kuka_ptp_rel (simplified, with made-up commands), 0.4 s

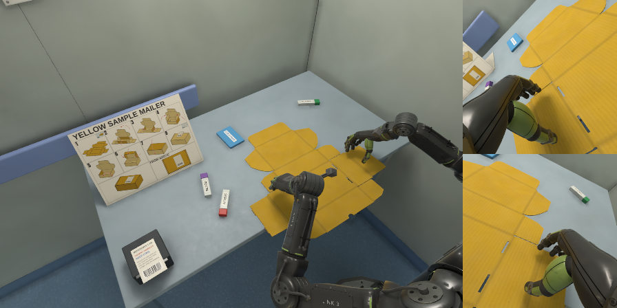R joints 38 36 -28 104 44 -86 42, 522 -195 830, -12 26 -96, 99 -4 -13, 76, tips 15 6 125, 21 87 126, 4 107 125, -12 88 122, -28 91 109. L joints 40 29 -37 110 29 -95 39, 509 157 830, -6 0 -100, -100 6 6, 87, tips 15 2 125, 21 -98 126, 4 -101 125, -12 -99 122, -28 -99 105. Torso joints 340. Base. Camera 123 568 1687, 59 -30 -75, -50 -87 -5

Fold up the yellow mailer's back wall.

R: PTP_REL {A1 -1.85, A2 0.00, A3 8.17, A4 -0.72, A5 9.22, A6 0.62, A7 4.78}
R: GRIP(66.1)
R: SET_thumb({thumb_x 0.0, thumb_y -0.8, thumb_z 0.7})
R: SET_index({index_x 0.2, index_y -1.0, index_z 0.0})
R: SET_middle({middle_x 0.0, middle_y -15.1, middle_z -0.1})
R: SET_ring({ring_x 0.0, ring_y -2.9, ring_z 0.0})
R: SET_little({little_x 0.0, little_y 0.1, little_z 0.0})
L: PTP_REL {A1 1.32, A2 -9.44, A3 -7.51, A4 0.58, A5 -7.21, A6 -1.83, A7 3.62}
L: GRIP(87.8)
L: SET_thumb({thumb_x 0.0, thumb_y 10.8, thumb_z -1.4})
L: SET_index({index_x -0.1, index_y -5.0, index_z -1.0})
L: SET_middle({middle_x 0.5, middle_y 0.5, middle_z 0.0})
